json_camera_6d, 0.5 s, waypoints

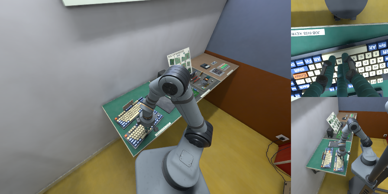R 12 248 758, 0 67 74, -20 73 -66, 18. Base. Camera 791, 0 -67 -74
{"arm": {"position": [0.012, 0.248, 0.758], "rotation": [0.980, 0.152, -0.132, -0.201, 0.728, -0.655], "gripper": 0.018}, "base": [0.000, 0.000, 0.000]}

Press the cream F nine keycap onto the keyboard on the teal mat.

{"arm": {"position": [0.079, 0.107, 0.871], "rotation": [0.919, 0.292, -0.263, -0.393, 0.684, -0.615], "gripper": 0.028}, "base": [0.000, 0.000, 0.000]}
